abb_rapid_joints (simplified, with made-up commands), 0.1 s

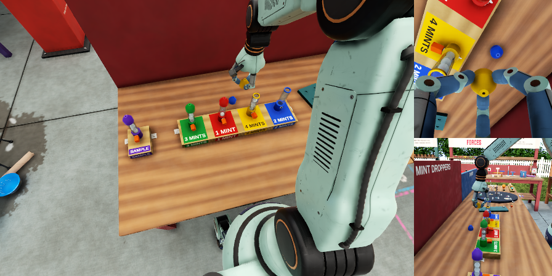R joints 8 22 101 1 46 -9, 499 -68 166, 7 -1 -100, 100 2 7, 26, tips 0 -20 145, 18 11 145, -19 11 145. Torso joints 292. Base. Head -14 62. Camera 33 194 685, 45 -11 -88, -24 -97 0
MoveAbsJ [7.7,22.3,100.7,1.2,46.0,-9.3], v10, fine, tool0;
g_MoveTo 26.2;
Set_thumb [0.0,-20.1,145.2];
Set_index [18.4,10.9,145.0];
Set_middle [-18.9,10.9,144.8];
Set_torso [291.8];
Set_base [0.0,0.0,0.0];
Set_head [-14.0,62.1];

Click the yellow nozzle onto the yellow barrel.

MoveAbsJ [11.4,16.9,107.2,1.8,46.3,-13.4], v400, fine, tool0;
g_MoveTo 11.6;
Set_thumb [0.0,8.5,128.1];
Set_index [-16.0,-8.8,118.1];
Set_middle [15.6,-9.5,118.8];
Set_head [-13.9,62.1];
